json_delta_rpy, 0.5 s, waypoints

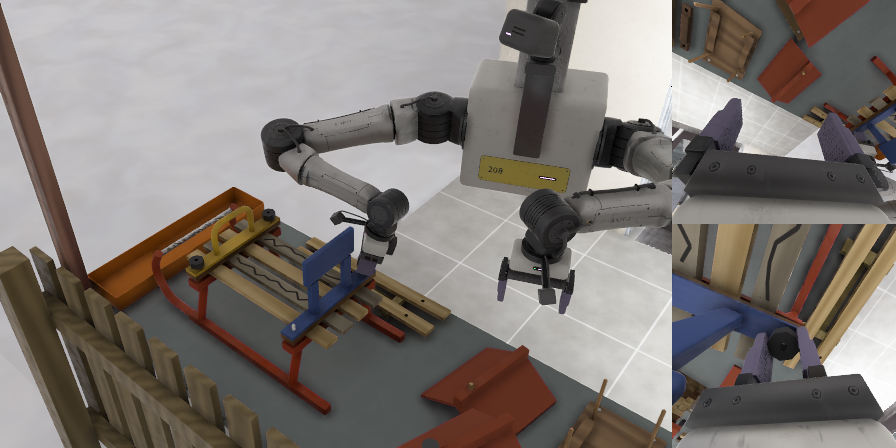R 354 -314 207, 6 -27 -96, -98 -20 0, 32. L 599 63 436, 0 0 -100, 0 -100 0, 94. Base. Camera 1547 32 1298, -74 -26 -62, -32 95 -2

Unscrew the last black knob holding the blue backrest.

{"right": {"position": {"x": -3.2, "y": -3.2, "z": 0.0}, "rotation": {"roll": 0.0, "pitch": 0.0, "yaw": 60.1}, "grip": 0.25}, "left": {"position": {"x": 0.0, "y": -0.2, "z": 0.1}}, "base": {"forward": 0.0, "left": -0.1, "turn_left": 0.0}}
